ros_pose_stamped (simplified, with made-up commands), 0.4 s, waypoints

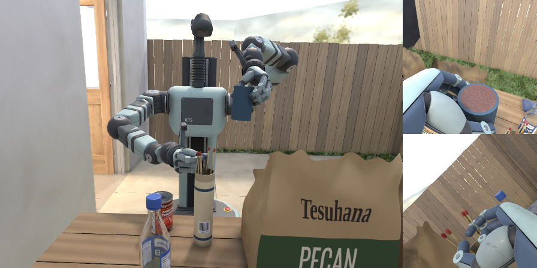R 702 45 213, 46 88 12, 88 -48 7, 2, tips 15 28 91, 16 49 92, 5 37 55, -8 35 49. L 631 137 361, 54 -58 -61, -73 -69 0, 45, tips 13 -8 105, 18 -66 105, 3 -66 105, -11 -62 102. Camera 1269 41 408, -97 -1 -23, -2 100 2
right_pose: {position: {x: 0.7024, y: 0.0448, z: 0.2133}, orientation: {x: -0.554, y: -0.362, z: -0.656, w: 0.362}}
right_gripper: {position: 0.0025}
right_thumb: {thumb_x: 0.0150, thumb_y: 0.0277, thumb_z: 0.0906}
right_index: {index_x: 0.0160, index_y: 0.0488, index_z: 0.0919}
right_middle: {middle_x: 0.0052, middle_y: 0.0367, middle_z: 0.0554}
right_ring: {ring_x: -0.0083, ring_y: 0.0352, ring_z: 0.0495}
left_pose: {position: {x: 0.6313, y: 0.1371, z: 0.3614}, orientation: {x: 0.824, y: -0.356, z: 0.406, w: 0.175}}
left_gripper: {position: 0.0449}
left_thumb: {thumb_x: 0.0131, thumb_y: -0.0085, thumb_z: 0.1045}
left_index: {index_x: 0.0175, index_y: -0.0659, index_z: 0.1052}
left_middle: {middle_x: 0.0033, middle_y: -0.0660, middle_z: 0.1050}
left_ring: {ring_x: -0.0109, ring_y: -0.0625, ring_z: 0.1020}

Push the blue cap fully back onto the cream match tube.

right_pose: {position: {x: 0.7005, y: 0.0406, z: 0.2153}, orientation: {x: -0.555, y: -0.364, z: -0.655, w: 0.360}}
right_gripper: {position: 0.0086}
right_thumb: {thumb_x: 0.0150, thumb_y: 0.0240, thumb_z: 0.0906}
right_index: {index_x: 0.0146, index_y: 0.0539, index_z: 0.0912}
right_middle: {middle_x: 0.0052, middle_y: 0.0370, middle_z: 0.0622}
right_ring: {ring_x: -0.0083, ring_y: 0.0342, ring_z: 0.0545}
left_pose: {position: {x: 0.6307, y: 0.1373, z: 0.3614}, orientation: {x: 0.823, y: -0.357, z: 0.405, w: 0.175}}
left_gripper: {position: 0.0303}
left_thumb: {thumb_x: 0.0151, thumb_y: -0.0455, thumb_z: 0.0944}
left_index: {index_x: 0.0168, index_y: -0.0449, index_z: 0.1002}
left_middle: {middle_x: 0.0044, middle_y: -0.0536, middle_z: 0.1022}
left_ring: {ring_x: -0.0101, ring_y: -0.0587, ring_z: 0.1016}
